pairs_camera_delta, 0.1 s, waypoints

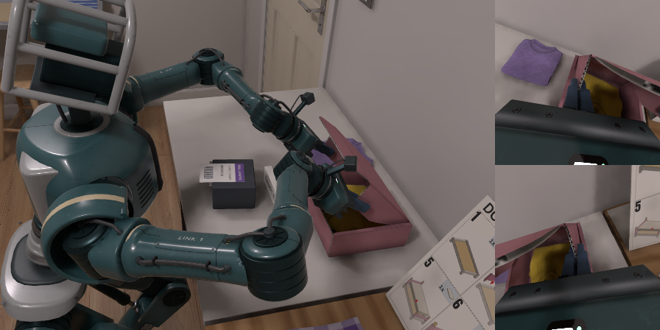R 252 88 1017, 78 37 50, 16 65 -74, 3. L 203 -37 1172, 76 36 54, 31 53 -79, 3. Base. Camera 830, 3 -79 -61

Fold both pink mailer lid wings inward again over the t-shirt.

R: position x=-2 y=+5 z=+2 rotation rx=+0.2 ry=+1.3 rz=-0.9 grip=+1 | L: position x=-2 y=+4 z=+2 rotation rx=+0.3 ry=+1.2 rz=-1.6 grip=+1 | base forward=+0 left=+0 turn_left=+0.0
